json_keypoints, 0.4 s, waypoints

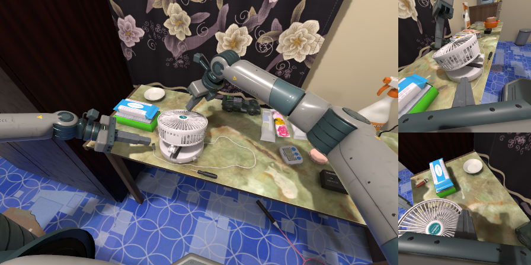R 672 236 115, 11 51 -85, 85 -50 -18, 0. L 488 344 68, 43 -73 -53, -86 -51 0, 0. Base. Head 17 48. Camera 128 26 610, 64 20 -75, 30 -95 0
{"right": {"points": [657.8, 175.2, 217.4, 663.0, 240.9, 116.7, 680.0, 231.0, 113.0]}, "left": {"points": [437.0, 431.7, 131.4, 479.8, 338.9, 67.7, 497.0, 349.1, 67.6]}, "base": [0.0, 0.0, 0.000], "head": [0.303, 0.840]}

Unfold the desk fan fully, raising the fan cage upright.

{"right": {"points": [685.9, 175.9, 197.0, 679.4, 241.1, 95.8, 696.9, 230.4, 90.0]}, "left": {"points": [437.3, 432.1, 131.2, 479.6, 339.0, 67.5, 497.6, 349.6, 67.5]}, "base": [0.1, 0.0, 0.000]}
